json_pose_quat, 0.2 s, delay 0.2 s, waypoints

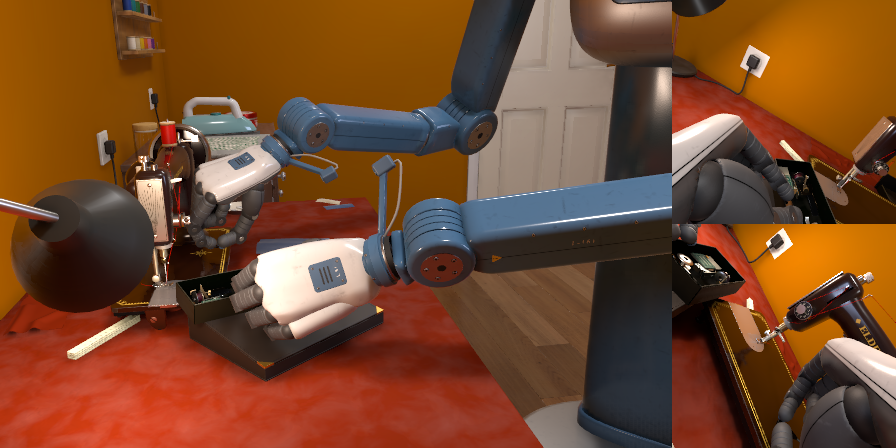R 524 -635 57, 12 -37 -92, 95 -22 21, 0, tips 25 52 155, 26 77 157, 10 64 92, -14 60 82, -31 59 74. L 651 -399 82, -23 -86 -45, -97 25 1, 0, tips 21 -51 177, 23 -82 178, 9 -62 105, -14 -57 94, -30 -55 85. Camera 1200 183 402, -75 -60 -28, -61 79 -2
{"right": {"position": [0.524, -0.635, 0.057], "rotation": [0.187, 0.777, 0.597, -0.065], "gripper": 0.000, "thumb": [0.025, 0.052, 0.155], "index": [0.026, 0.077, 0.157], "middle": [0.010, 0.064, 0.092], "ring": [-0.014, 0.060, 0.082], "little": [-0.031, 0.059, 0.074]}, "left": {"position": [0.651, -0.399, 0.082], "rotation": [0.420, 0.522, -0.671, 0.317], "gripper": 0.000, "thumb": [0.021, -0.051, 0.177], "index": [0.023, -0.082, 0.178], "middle": [0.009, -0.062, 0.105], "ring": [-0.014, -0.057, 0.094], "little": [-0.030, -0.055, 0.085]}}

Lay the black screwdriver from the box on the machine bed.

{"right": {"position": [0.530, -0.640, 0.049], "rotation": [0.187, 0.774, 0.602, -0.065], "thumb": [0.024, 0.055, 0.153], "index": [0.026, 0.075, 0.156], "middle": [0.010, 0.063, 0.094], "ring": [-0.014, 0.060, 0.084], "little": [-0.031, 0.058, 0.076]}, "left": {"position": [0.651, -0.400, 0.080], "rotation": [0.419, 0.521, -0.672, 0.317], "gripper": 0.001, "thumb": [0.019, -0.051, 0.177], "index": [0.022, -0.084, 0.179], "ring": [-0.014, -0.057, 0.093], "little": [-0.030, -0.056, 0.084]}}
